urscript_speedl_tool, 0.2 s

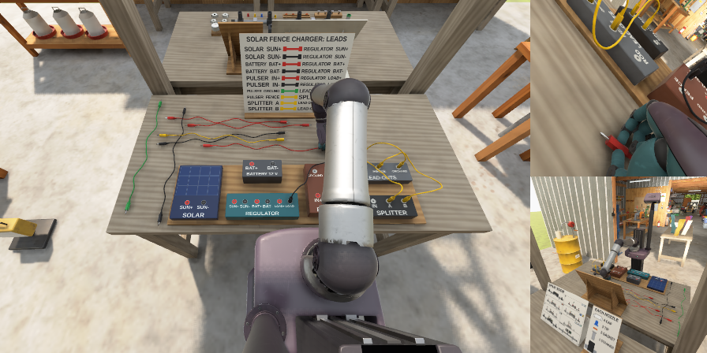R 266 795 565, 0 100 0, 37 0 -93, 0, tips 18 36 105, 19 57 107, 7 43 69, -9 40 61, -21 39 55. Base. Head 0 62. Camera 1643, 0 88 47, 100 0 0

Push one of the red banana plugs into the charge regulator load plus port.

speedl(in_tool([-0.003, -0.001, -0.099, 0.00, 0.00, 0.00]), a=5)
rq_move(255)
set_thumb([0.000, 0.000, 0.000])
set_index([0.000, 0.000, 0.000])
set_middle([0.000, 0.000, -0.009])
set_ring([0.000, 0.000, -0.006])
set_little([-0.002, 0.000, -0.005])
set_base([0.000, 0.000, 0.00])
set_head([0.00, 0.00])
